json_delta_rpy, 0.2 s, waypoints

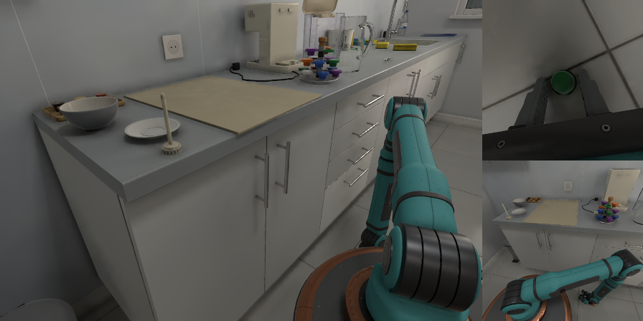R 256 -405 23, 18 53 -83, 95 -33 0, 37. Camera 109 511 1085, 55 -69 -47, -79 -61 -3

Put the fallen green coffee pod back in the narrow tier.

{"arm": {"position": {"x": 0.1, "y": 0.1, "z": -0.1}, "grip": 0.24}}
